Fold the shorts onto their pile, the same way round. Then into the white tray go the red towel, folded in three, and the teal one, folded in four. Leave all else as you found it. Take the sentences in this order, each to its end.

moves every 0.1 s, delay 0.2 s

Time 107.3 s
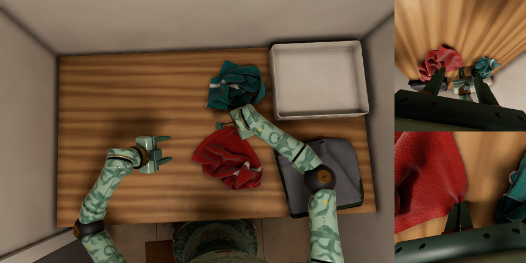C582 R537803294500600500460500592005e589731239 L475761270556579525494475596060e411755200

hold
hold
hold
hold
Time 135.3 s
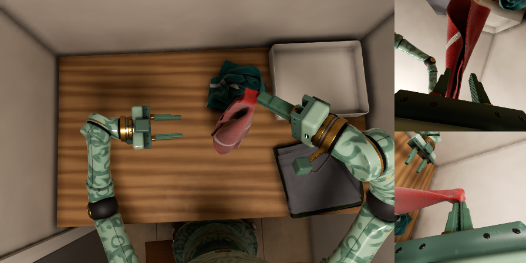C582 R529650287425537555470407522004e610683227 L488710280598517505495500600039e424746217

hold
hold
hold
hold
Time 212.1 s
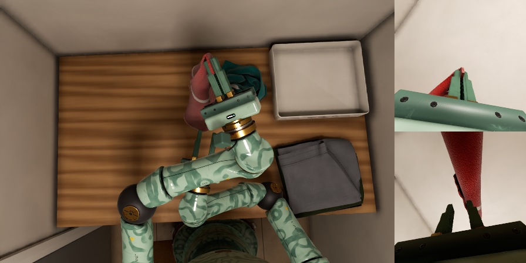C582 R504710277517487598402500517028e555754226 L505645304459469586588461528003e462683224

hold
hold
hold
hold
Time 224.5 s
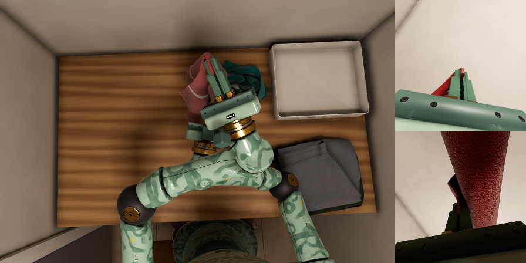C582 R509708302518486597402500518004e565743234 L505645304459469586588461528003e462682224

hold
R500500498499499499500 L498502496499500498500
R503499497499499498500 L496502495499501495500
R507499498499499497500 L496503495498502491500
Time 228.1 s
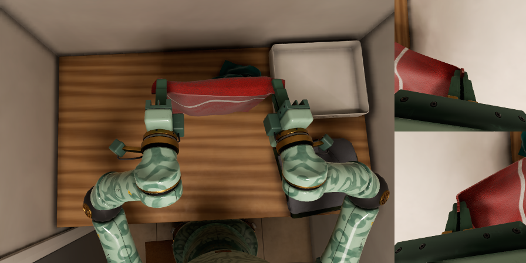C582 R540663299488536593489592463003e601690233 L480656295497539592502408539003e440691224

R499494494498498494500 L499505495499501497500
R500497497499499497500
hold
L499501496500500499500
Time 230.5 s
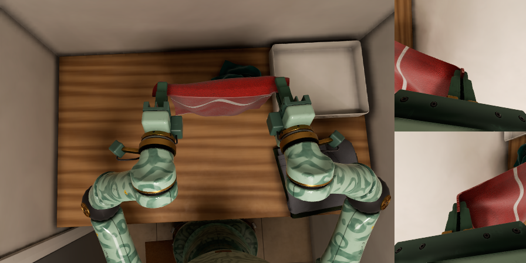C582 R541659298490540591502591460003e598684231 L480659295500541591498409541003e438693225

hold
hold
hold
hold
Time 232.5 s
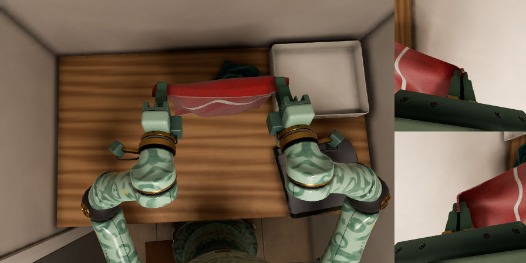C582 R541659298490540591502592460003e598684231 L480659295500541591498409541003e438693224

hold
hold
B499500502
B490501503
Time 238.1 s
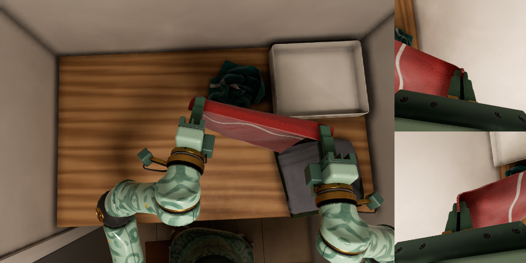C582 R563657273506539592499592461003e603683200 L500658286518540590503409541003e442695225

hold
hold
hold
hold
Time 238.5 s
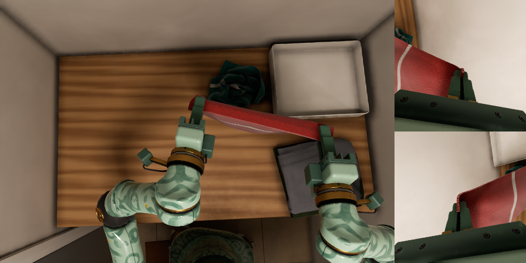C582 R563657273506539592499592461003e603683200 L500658286518540590503409541003e442695225

hold
R500500499
hold
L497501499500499500500
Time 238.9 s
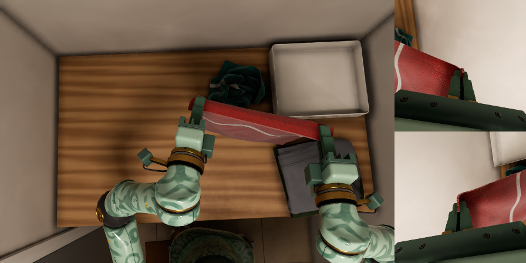C582 R563657273506539592499592461003e603683200 L500658286518540590503409541003e442695225

hold
hold
Le523498503
L496501498
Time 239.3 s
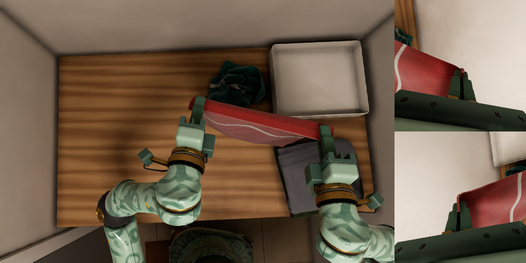C582 R563657273506539592499592461003e603683200 L501658286517540590503409541003e442695225

hold
hold
R500500498500501499500
hold
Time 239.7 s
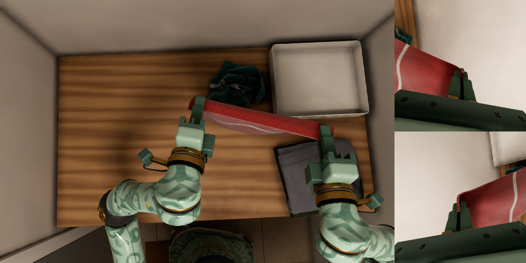C582 R563657273506539592499592461003e603683200 L500658286517540590503409541003e443696225

hold
hold
R500500499
hold
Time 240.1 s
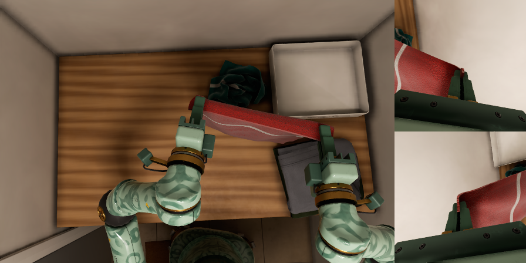C582 R563657273506539592499592461003e603683200 L500658286517540590503409541003e443696225

hold
hold
hold
hold
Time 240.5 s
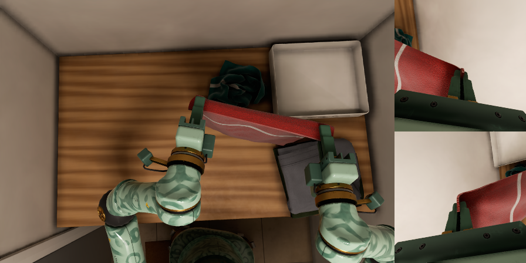C582 R563657273506539592499592461003e603683200 L500658286517540590503409541003e443696225

hold
hold
hold
hold
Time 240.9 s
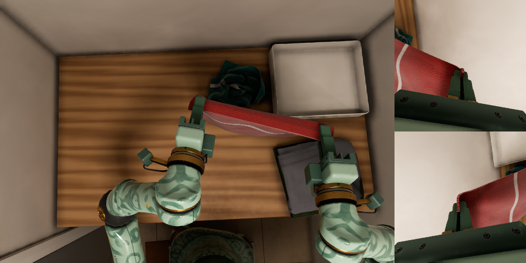C582 R563657273506539592499592461003e603683200 L500658286517540590503409541003e443696225

hold
hold
hold
hold
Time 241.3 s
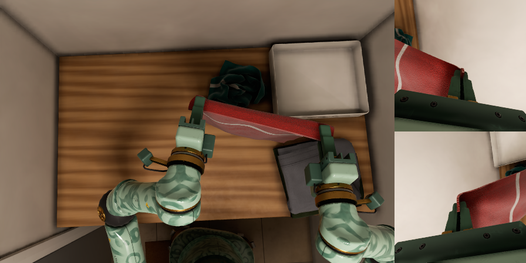C582 R563657273506539592499592461003e603683200 L500658286517540590503409541003e443696225

hold
hold
hold
hold
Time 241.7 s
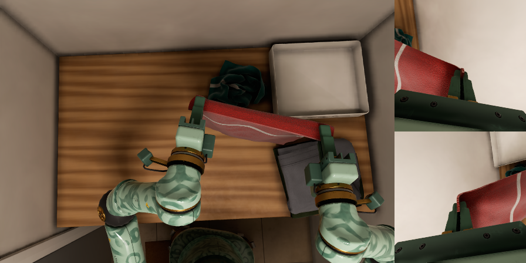C582 R563657273506539592499592461003e603683200 L500658286517540590503409541003e443696225

hold
hold
hold
hold
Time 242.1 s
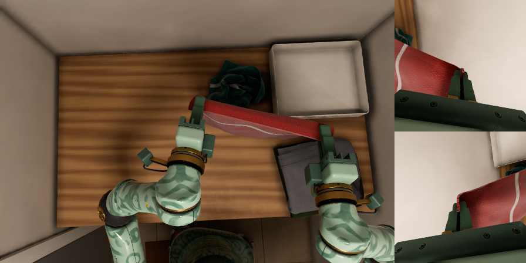C582 R563657273506539592499592461003e603683200 L500658286517540590503409541003e443696225

hold
hold
hold
hold
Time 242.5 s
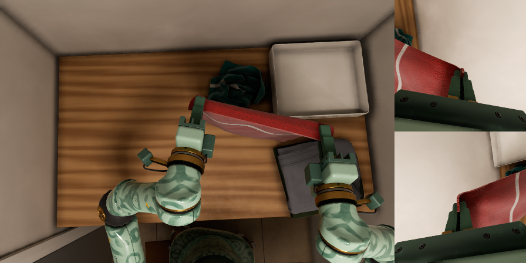C582 R563657273506539592499592461003e603683200 L500658286517540590503409541003e443696225

L497501499
hold
hold
hold
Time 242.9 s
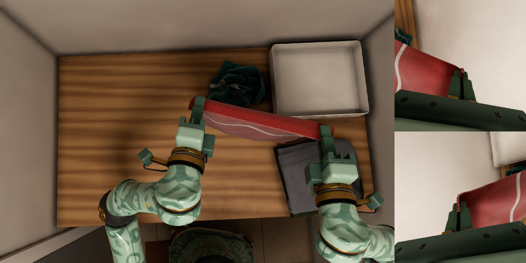C582 R563657273506539592499592461003e603683200 L501658286517540590503409541003e443696225

hold
hold
R500501499
hold
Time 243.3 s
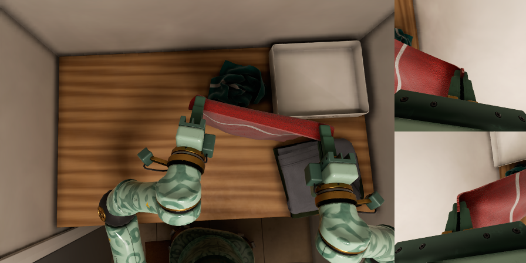C582 R563657273506539592499592461003e603683200 L501658286517540590503409541003e443696225

hold
R500500499
hold
hold
hold
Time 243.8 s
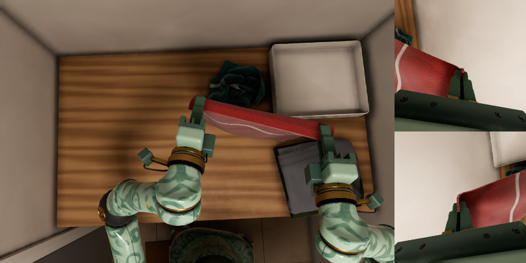C582 R563658273506539592499592461003e603683200 L501658287517540590503409541003e443696225

hold
hold
hold
hold
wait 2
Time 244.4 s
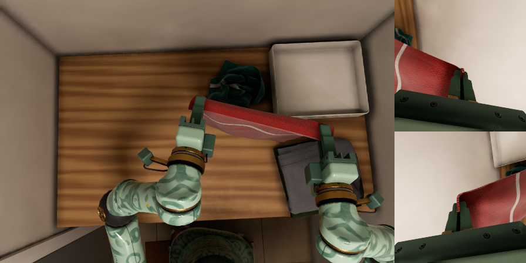C582 R563657273506539592499592461003e603683200 L501658287517540590503409541003e443696225

hold
hold
hold
R499503498499500500500 L495503494500498500500
R497507498499498501500 L495507489499496501500
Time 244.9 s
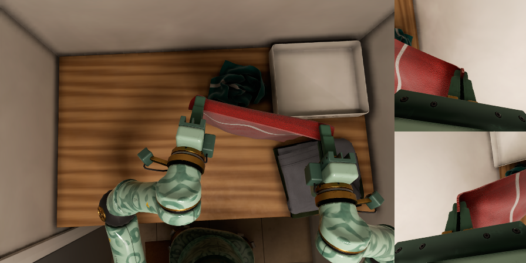C582 R563657273506539592499592461003e603683200 L501658287517540590503409541003e443696225

R495513497498496501500 L494511483498494501500
R494517497497495501500 L494514478497492501500
R493519497496495501500 L494515475497492501500
R492518497497494501500 L494515474497492501500
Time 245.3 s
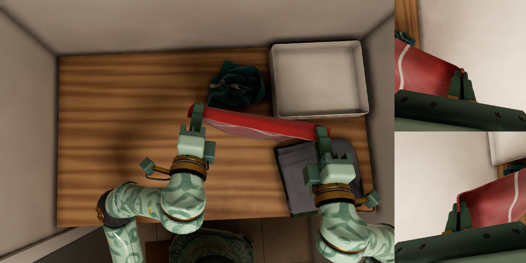C582 R562661272502541591500591459003e604685200 L499661282511542590502409542003e442696225

R491518496497494501500 L494515474497492501500e505478493
R492517496497494502500 L495515475497492501500e506471490
R493514497497495501500 L495512480497494501500e510475492
R494510497498497500500 L496508486497496501500e514480495
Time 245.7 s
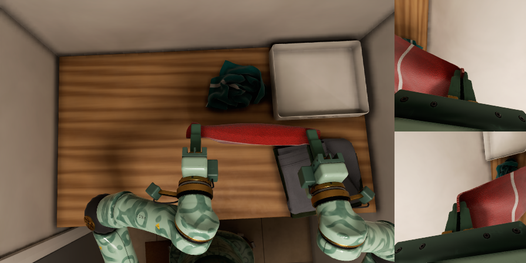C582 R559670271493545589502589455003e608691201 L498668271498545590498410545003e434688220

R496506498498498500500 L496505492498498500500
hold
R498500499
hold
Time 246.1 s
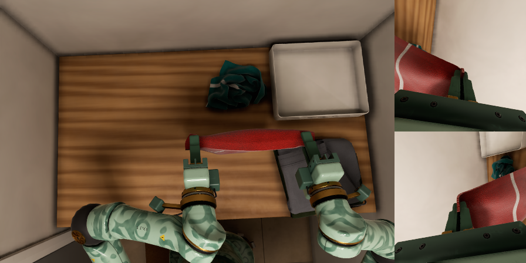C582 R558672271490547588503588453003e609692201 L497670267494547588497412546003e431683216

L498501499
B500501500
B503508500
B507520500
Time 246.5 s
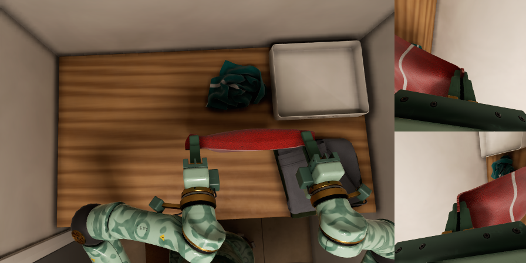C582 R558672271490547588503588453003e609692202 L497670268494547588497412547003e431683216

B511529500
B511529501
B508521501
hold
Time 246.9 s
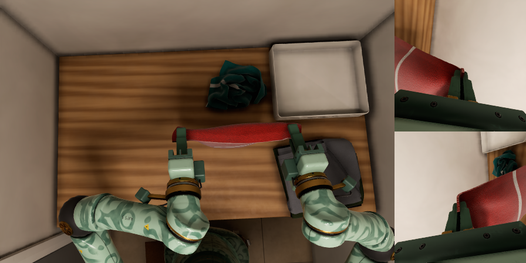C582 R548673277490547588503588453003e603692205 L487671274494547588497412547003e425683220

hold
hold
R493501499 L496500498
L505502501
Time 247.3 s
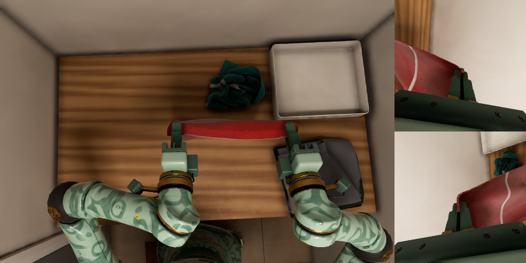C582 R548671275492546588501589454003e601692202 L486669274496546589499411546003e422678225

hold
hold
R493499496500500500500 L495499494
R498500497
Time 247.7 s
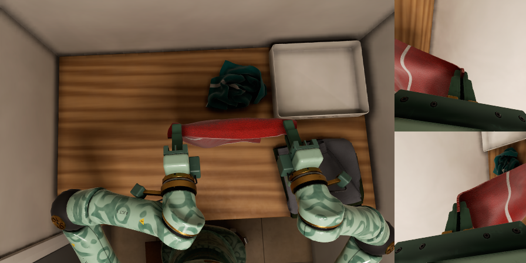C582 R548672277489547588503588453003e604692205 L487670274493547588497412547003e425678220

hold
R501501496 B500500500
hold
R499500497
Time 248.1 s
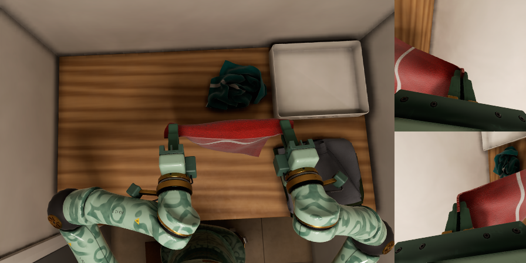C582 R547672278490547588503588453003e603692205 L485670274494547588497412547003e424678221

hold
hold
hold
hold
